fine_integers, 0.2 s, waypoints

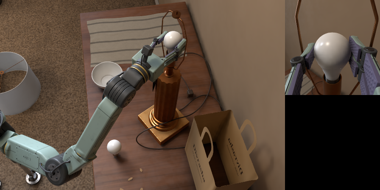R 900 35 559, 75 66 -1, 66 -75 0, 55. Camera 695 -623 1338, 9 52 -85, 99 -16 0
89955,3469,55874,-18143,-6793,-17969,5498

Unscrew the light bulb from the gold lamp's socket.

90042,3500,55852,-17193,-7768,-17194,5173
